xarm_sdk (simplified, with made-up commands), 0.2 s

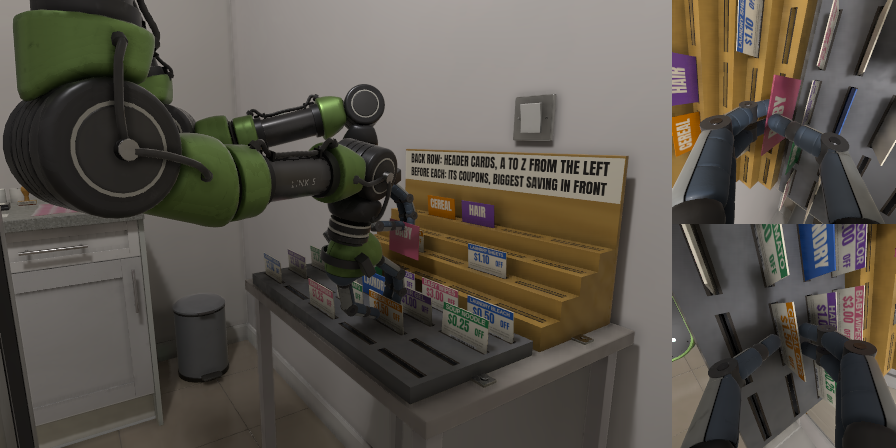R 427 -89 33, 53 14 -83, 85 -10 52, 20, tips 0 -12 146, 12 24 146, -12 24 146. L 552 19 125, 53 -15 -84, -85 -9 -52, 0, tips 0 -7 135, 12 -18 147, -12 -19 146. Base. Camera 23 -637 305, 50 84 -20, 86 -51 -1
right.set_servo_cartesian([426.9, -88.7, 33.4, 148.0, -10.1, 89.6])
right.set_gripper_position(132)
right.move_thumb(0.0, -12.3, 145.7)
right.move_index(11.5, 24.3, 146.3)
right.move_middle(-11.5, 24.5, 146.4)
left.set_servo_cartesian([552.3, 19.3, 124.7, -148.0, -9.8, -90.3])
left.set_gripper_position(0)
left.move_thumb(0.0, -7.3, 135.0)
left.move_index(11.5, -18.1, 146.8)
left.move_middle(-11.5, -18.6, 146.5)
base.move(0.0, 0.0, 0.0)

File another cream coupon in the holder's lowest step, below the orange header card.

right.set_servo_cartesian([426.9, -89.0, 33.1, 148.0, -10.1, 89.6])
right.set_gripper_position(68)
right.move_thumb(0.0, -3.3, 142.7)
right.move_index(11.5, 20.3, 146.3)
right.move_middle(-11.5, 19.4, 146.4)
left.set_servo_cartesian([552.2, 19.0, 124.0, -148.0, -9.8, -90.3])
left.move_thumb(0.0, -8.7, 134.2)
left.move_index(11.5, -13.5, 145.4)
left.move_middle(-11.5, -15.7, 145.2)
base.move(-0.2, -0.1, 0.0)
